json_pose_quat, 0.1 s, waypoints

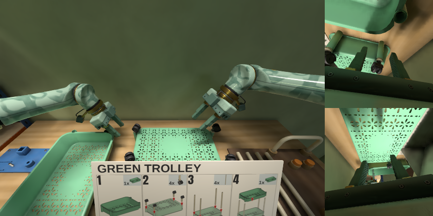R 519 -140 992, -12 58 -81, -97 -26 -4, 52. L 560 198 904, -1 -47 -89, 100 0 -1, 53. Base. Head 0 38. Camera 179 0 1321, 79 0 -61, 0 -100 0
{"right": {"position": [0.519, -0.140, 0.992], "rotation": [0.204, -0.757, 0.575, 0.235], "gripper": 0.052}, "left": {"position": [0.560, 0.198, 0.904], "rotation": [0.166, 0.684, 0.689, -0.173], "gripper": 0.053}, "base": [0.000, 0.000, 0.000], "head": [0.001, 0.660]}

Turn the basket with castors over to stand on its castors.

{"right": {"position": [0.554, -0.241, 0.972], "rotation": [0.247, -0.693, 0.627, 0.257]}, "left": {"position": [0.567, 0.175, 0.894], "rotation": [0.171, 0.683, 0.688, -0.177]}, "head": [-0.005, 0.663]}
